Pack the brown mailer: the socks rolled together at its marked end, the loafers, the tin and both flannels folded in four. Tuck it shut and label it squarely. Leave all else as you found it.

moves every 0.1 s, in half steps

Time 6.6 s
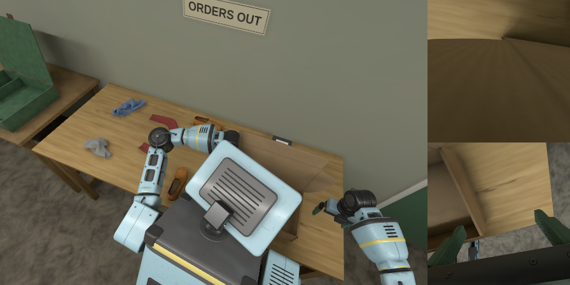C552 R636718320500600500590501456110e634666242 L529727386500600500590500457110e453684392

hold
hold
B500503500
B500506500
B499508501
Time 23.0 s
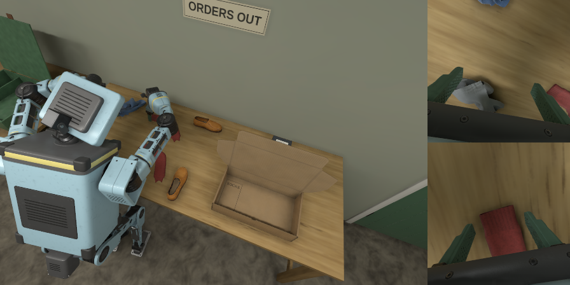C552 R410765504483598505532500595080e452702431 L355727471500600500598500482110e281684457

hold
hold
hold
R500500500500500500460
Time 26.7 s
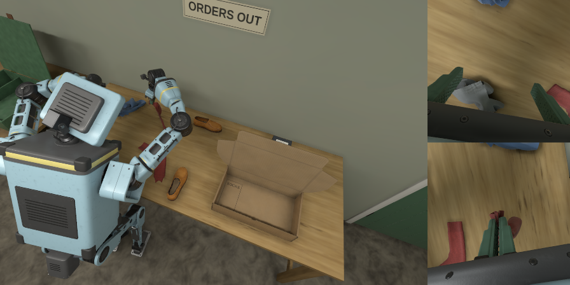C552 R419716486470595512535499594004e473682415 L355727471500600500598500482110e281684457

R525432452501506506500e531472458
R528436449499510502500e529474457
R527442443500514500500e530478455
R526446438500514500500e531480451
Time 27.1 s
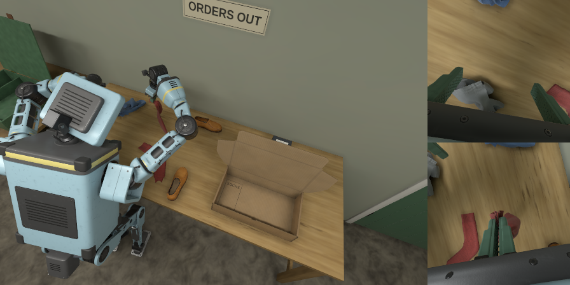C552 R426700473469594515543499590004e480676405 L355727471500600500598500482110e281684457

R526454430500514500500e533482445
R523460426498512499500
R520468424498508499500
R518476420497506501500
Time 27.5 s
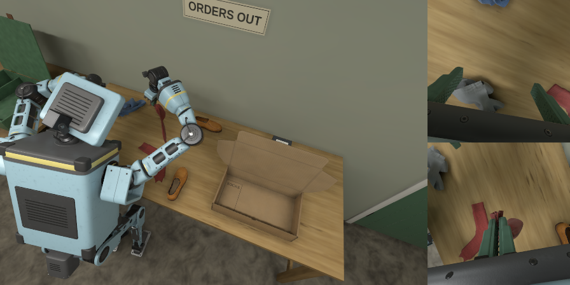C552 R431691457471594518550500586004e488674393 L355727471500600500598500482110e281684457

R514482415499504502500e532518454
R511488413
R508494414
R505498414e526526455
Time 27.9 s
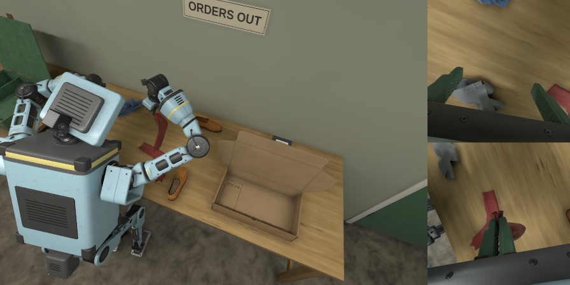C552 R433689437470594518551500586004e495677381 L355727471500600500598500482110e281684457

R505500411
R506502412
R505500414e519524455
R505500414e515522457
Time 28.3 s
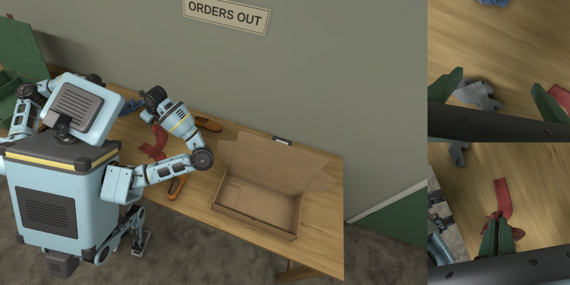C552 R434689418470594518551500586004e499683371 L355727471500600500598500482110e281684457

R504502420498500499500e513520460
R502502429e510520468
R503500446
R501500462
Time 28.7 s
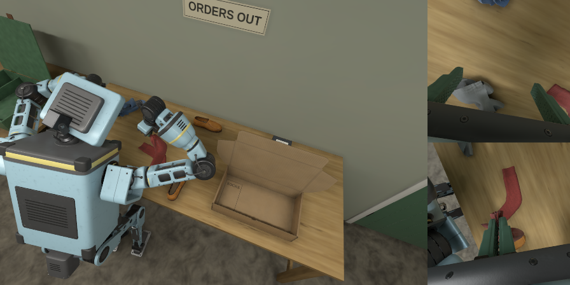C552 R435689404471594518551500586004e502687363 L355727471500600500598500482110e281684457

R502500479
hold
hold
R499500502
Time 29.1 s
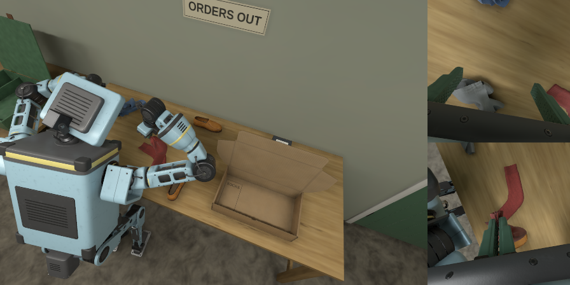C552 R435689402471594517551500586004e502687361 L355727471500600500598500482110e281684457

hold
hold
hold
hold
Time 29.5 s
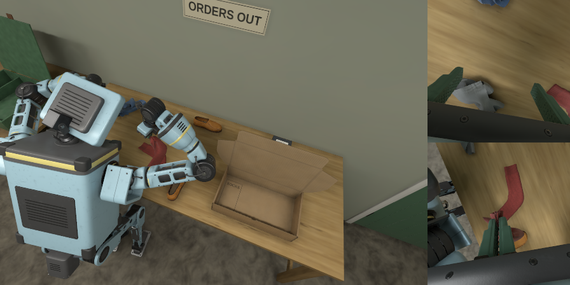C552 R435689402470594517551500586004e502687361 L355727471500600500598500482110e281684457

hold
hold
hold
hold
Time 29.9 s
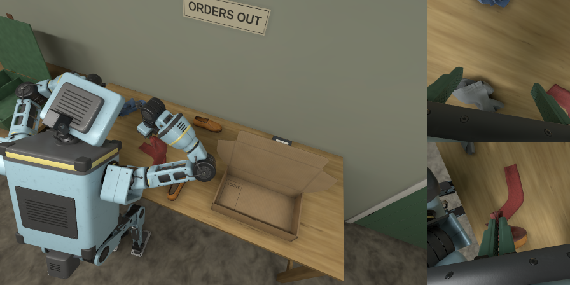C552 R435689402470594517551500586004e502687362 L355727471500600500598500482110e281684457

hold
hold
hold
hold
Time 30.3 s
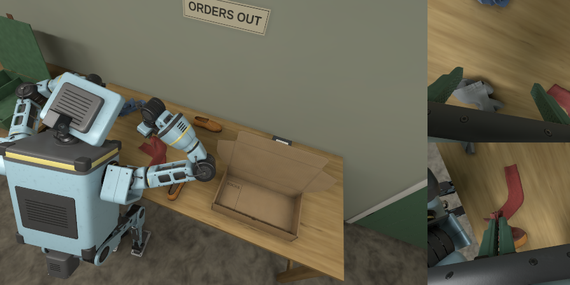C552 R435689402470594517551500586004e502687362 L355727471500600500598500482110e281684457

hold
hold
hold
hold
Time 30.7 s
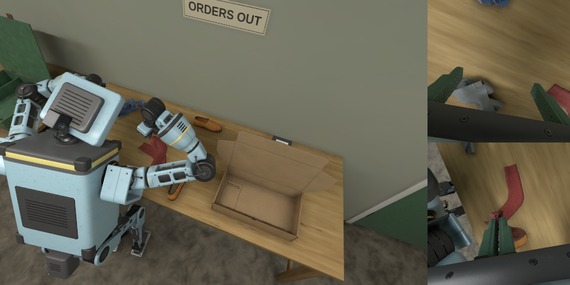C552 R435689402470594517551500586004e502687362 L355727471500600500598500482110e281684457

hold
hold
hold
hold
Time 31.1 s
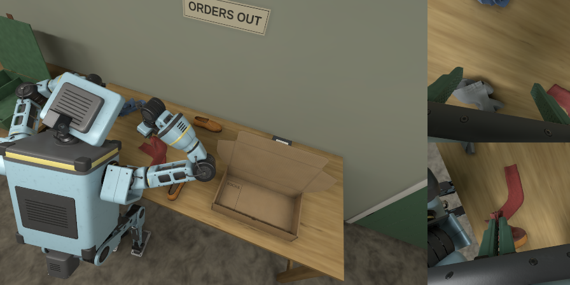C552 R435689402470594517551500586004e502687362 L355727471500600500598500482110e281684457

hold
hold
R507516497498506496500
R514534493496512492500
